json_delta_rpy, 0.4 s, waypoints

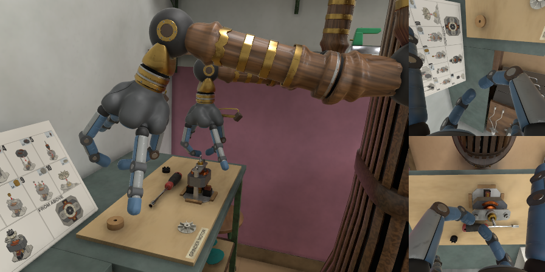R 454 -74 141, 0 0 -100, 72 70 0, 16, tips 0 -18 162, 140 0 163, 0 17 162, -145 0 159. L 522 343 246, 41 10 -91, -61 -71 -35, 16, tips 0 18 163, 145 0 159, 0 -17 162, -144 0 159. Base. Camera 199 815 471, 26 -93 -27, -96 -29 4

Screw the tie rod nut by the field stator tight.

{"right": {"position": {"x": -0.8, "y": -0.3, "z": -16.5}, "rotation": {"roll": 0.0, "pitch": 0.1, "yaw": -0.5}, "thumb": {"thumb_x": 0.0, "thumb_y": 0.5, "thumb_z": 0.2}, "index": {"index_x": 6.1, "index_y": 0.0, "index_z": -5.5}, "middle": {"middle_x": 0.0, "middle_y": 0.1, "middle_z": 0.4}, "ring": {"ring_x": -0.9, "ring_y": 0.0, "ring_z": -0.9}}, "left": {"position": {"x": 0.2, "y": 0.0, "z": -0.1}, "thumb": {"thumb_x": 0.0, "thumb_y": 0.0, "thumb_z": -0.1}, "index": {"index_x": 1.0, "index_y": 0.0, "index_z": -1.0}, "middle": {"middle_x": 0.1, "middle_y": -0.1, "middle_z": -0.1}, "ring": {"ring_x": -2.7, "ring_y": 0.0, "ring_z": -2.6}}, "base": {"forward": -0.1, "left": 0.0, "turn_left": 0.0}}
